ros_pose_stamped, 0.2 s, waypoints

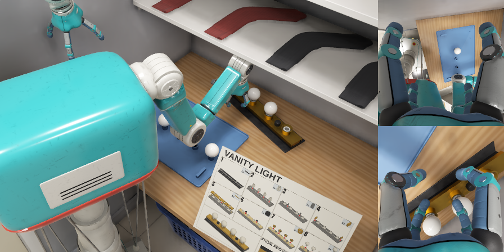R 157 -669 113, 18 -14 -97, 23 -96 18, 61, tips 0 -37 123, 38 0 124, 0 37 123, -37 0 123. L 272 -140 510, 32 -19 -93, 78 -50 37, 126, tips 0 73 123, 73 0 123, 0 -73 123, -73 0 123. Base. Camera -698 70 1157, 58 -36 -73, -51 -86 2
right_pose: {position: {x: 0.1566, y: -0.6687, z: 0.1129}, orientation: {x: 0.985, y: 0.126, z: 0.083, w: 0.081}}
right_gripper: {position: 0.0614}
right_thumb: {thumb_x: 0.0000, thumb_y: -0.0375, thumb_z: 0.1234}
right_index: {index_x: 0.0377, index_y: 0.0000, index_z: 0.1235}
right_middle: {middle_x: 0.0000, middle_y: 0.0373, middle_z: 0.1227}
right_ring: {ring_x: -0.0367, ring_y: 0.0000, ring_z: 0.1228}
left_pose: {position: {x: 0.2718, y: -0.1400, z: 0.5103}, orientation: {x: 0.861, y: 0.472, z: 0.098, w: 0.162}}
left_gripper: {position: 0.1261}
left_thumb: {thumb_x: 0.0000, thumb_y: 0.0727, thumb_z: 0.1231}
left_index: {index_x: 0.0728, index_y: 0.0000, index_z: 0.1231}
left_middle: {middle_x: 0.0000, middle_y: -0.0728, middle_z: 0.1231}
left_ring: {ring_x: -0.0728, ring_y: 0.0000, ring_z: 0.1231}
base: {forward: 0.0000, left: 0.0000, turn_left: 0.000}

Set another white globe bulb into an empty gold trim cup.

right_pose: {position: {x: 0.2002, y: -0.6423, z: 0.1125}, orientation: {x: 0.980, y: 0.185, z: 0.057, w: 0.051}}
right_gripper: {position: 0.0615}
right_index: {index_x: 0.0372, index_y: 0.0000, index_z: 0.1231}
right_middle: {middle_x: 0.0000, middle_y: 0.0366, middle_z: 0.1227}
right_ring: {ring_x: -0.0370, ring_y: 0.0000, ring_z: 0.1228}
left_pose: {position: {x: 0.2721, y: -0.1404, z: 0.5102}, orientation: {x: 0.861, y: 0.472, z: 0.097, w: 0.161}}
base: {forward: -0.0001, left: 0.0000, turn_left: 0.000}
